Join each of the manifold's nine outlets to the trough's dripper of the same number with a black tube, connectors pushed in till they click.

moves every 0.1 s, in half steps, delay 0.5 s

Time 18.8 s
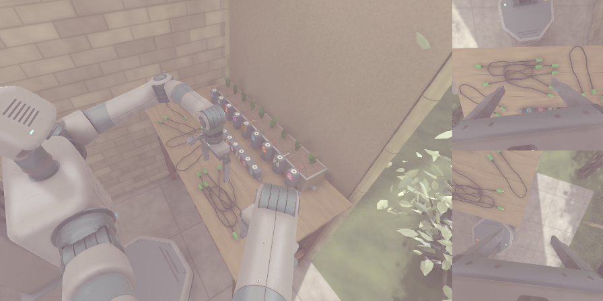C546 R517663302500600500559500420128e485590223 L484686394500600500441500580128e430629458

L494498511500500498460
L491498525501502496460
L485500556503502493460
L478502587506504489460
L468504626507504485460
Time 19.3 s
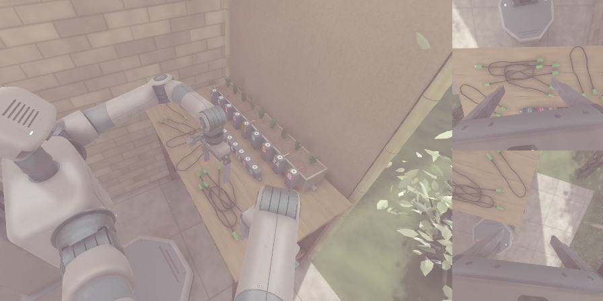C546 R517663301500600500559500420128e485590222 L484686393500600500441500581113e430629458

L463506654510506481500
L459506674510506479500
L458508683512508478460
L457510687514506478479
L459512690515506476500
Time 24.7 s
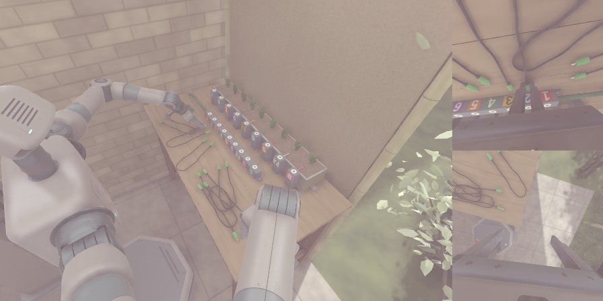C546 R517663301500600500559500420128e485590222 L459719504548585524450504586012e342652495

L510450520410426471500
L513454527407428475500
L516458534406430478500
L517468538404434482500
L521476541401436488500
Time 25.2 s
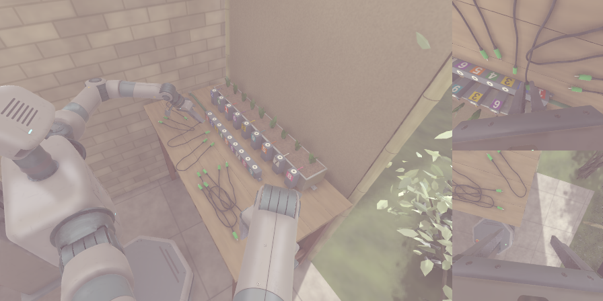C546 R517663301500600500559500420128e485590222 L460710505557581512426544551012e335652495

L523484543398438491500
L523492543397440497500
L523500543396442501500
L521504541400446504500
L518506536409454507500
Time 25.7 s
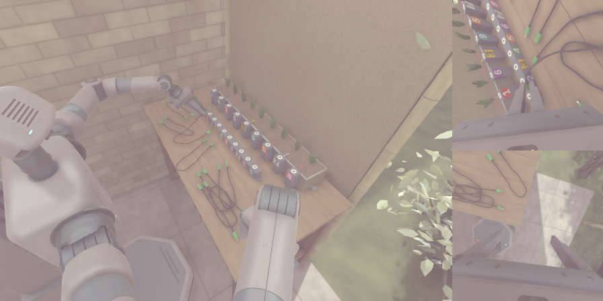C546 R517663301500600500559500420128e485590222 L463702511569572493428566478012e334654494

L516508532425462508500
L514506525446474506500
L510506520467484504500
L506506513483492503500
L502504509
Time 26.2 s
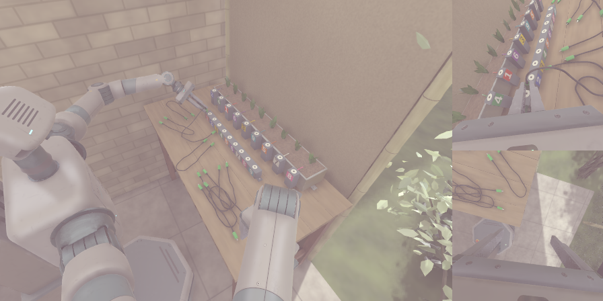C546 R517663301500600500559500420128e485590222 L467702520577559476451529418012e342660494

hold
L500500502
hold
hold
hold
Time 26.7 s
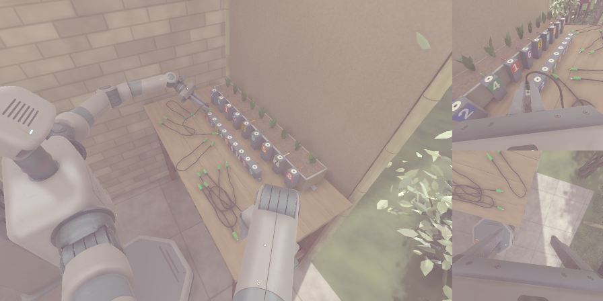C546 R517663301500600500559500420128e485591222 L469704525579553470464501407012e348662493

hold
L500504498
L501510496
L501516496
L501518496500498500500
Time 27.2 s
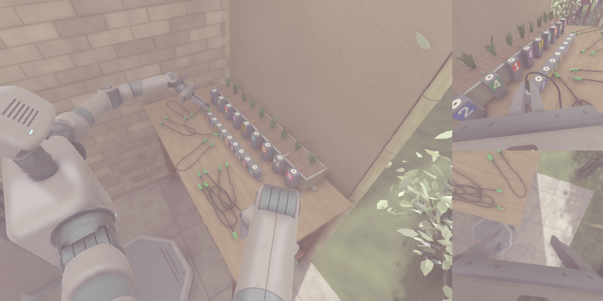C546 R517663301500600500559500420128e485591222 L469704525579554470464500407012e349662493

L499520496500492502500
L497524495501484504500
L497528495501476506500
L495536493502472509500e463490503
L493544493500472510500
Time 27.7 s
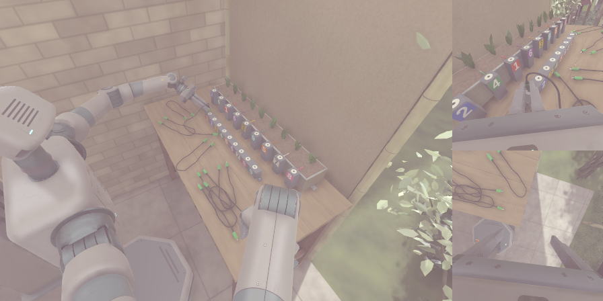C546 R517663301500600500559500420128e485591222 L470706525579554470464500407012e349663493

L494548491500474512500
L494554491497474514500
L492556488497474516500
L492556490497476516500
L492556490495478515500
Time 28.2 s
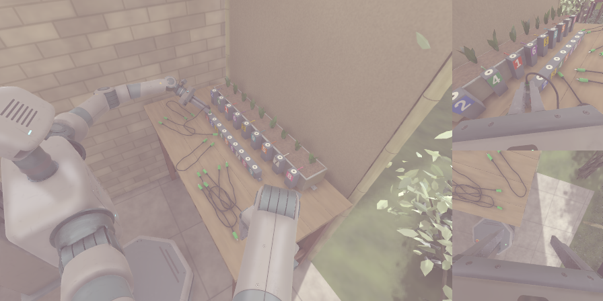C546 R517663301500600500559500420128e485590222 L470708525582554481477501403012e342662493

L494548489495486513500
hold
hold
hold
hold
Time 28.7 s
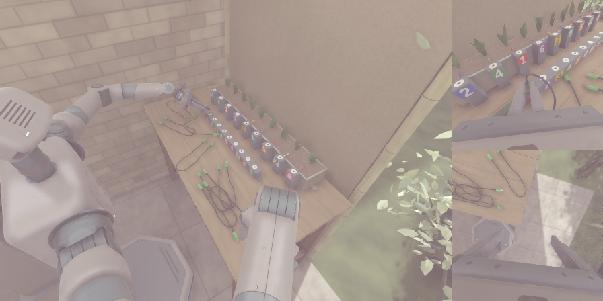C546 R517663300500600500559500420128e486590223 L470710525584555498496502400012e336658494

hold
L493534493496502509500
L493520495499502508500
L494506497499500504500
L494494499500500502519
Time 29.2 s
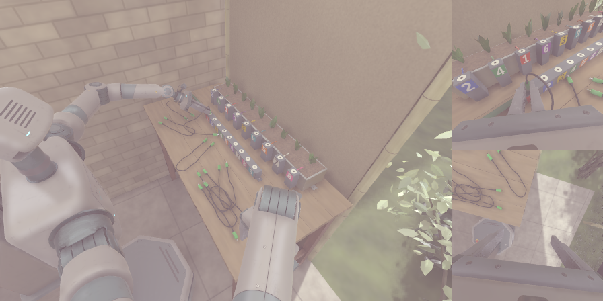C546 R517663301500600500559500420128e485590223 L470710525584555502502501400012e336657494

L496492499500500500500
hold
L498486500
L496492499
L490486498
L480474496
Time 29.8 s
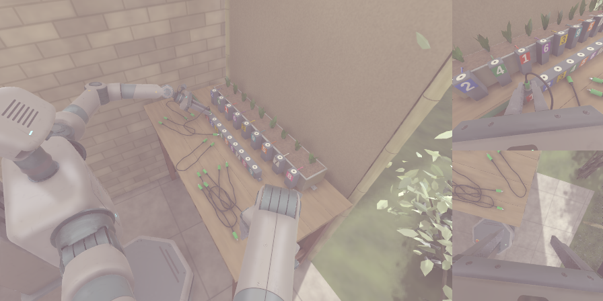C546 R517663301500600500559500420128e485591222 L470710525583555502502501400031e335657494

L456450494
L430430491502500502500
L399418487510502514500
L373418482521506528500
L351434480535510553500
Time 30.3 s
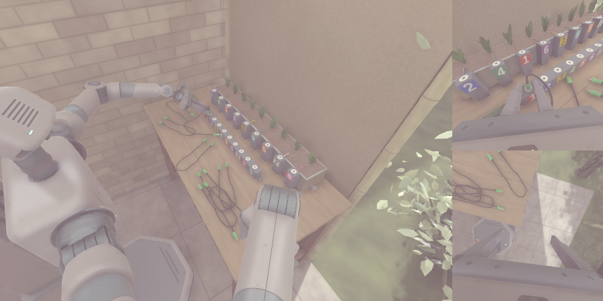C546 R517663301500600500559500420128e485591222 L469708525583555502502501400031e333655494

L337452482545514576500
L328474486549516595500e484442499
R500500498e502494502 L321492491549520607500e515452505
Re502498502 L321512491544522614500e543462512
L323528491537526617500e562476516
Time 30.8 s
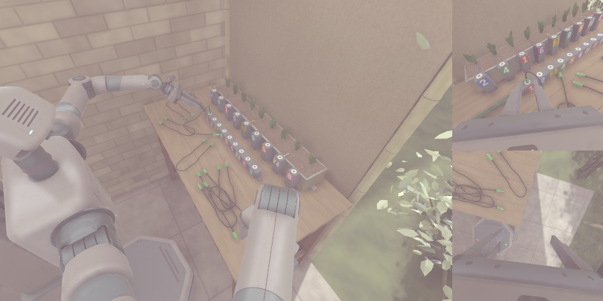C546 R517663301500600500559500420128e485591222 L450694522576564505499509400031e318645492

L335550492528528621500e584490520
L353568491520528620500e604504521
L387580493510526610500e618514522
L422580494505522593500e621514516
L454566495500516565500e597508512
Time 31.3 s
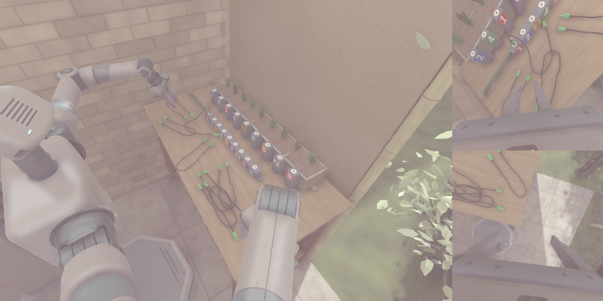C546 R517663301500600500559500420128e485590222 L417693518523595522472528408031e318636492

L474550495501510541500e568502507
L486528497
L494514497
hold
hold
